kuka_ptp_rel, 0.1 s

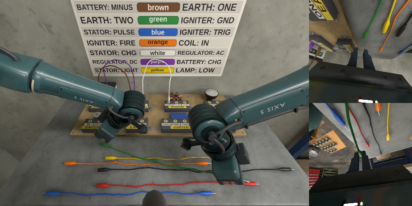R joints 108 31 -120 130 -80 97 18, 281 -216 85, -15 -55 -82, 97 -26 0, 10. L joints 103 19 -120 107 -100 99 -22, 434 182 70, 19 61 -77, -95 30 0, 17. Torso joints 357. Base. Head 0 40. Camera 114 0 474, 76 0 -64, 0 -100 0

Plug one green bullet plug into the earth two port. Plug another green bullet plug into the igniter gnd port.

R: PTP_REL {A1 -0.05, A2 0.01, A3 -0.05, A4 -0.01, A5 -0.08, A6 -0.04, A7 -0.01}
R: GRIP(0.0)
L: PTP_REL {A1 -0.11, A2 -0.61, A3 -1.32, A4 0.08, A5 -0.37, A6 -1.32, A7 0.48}
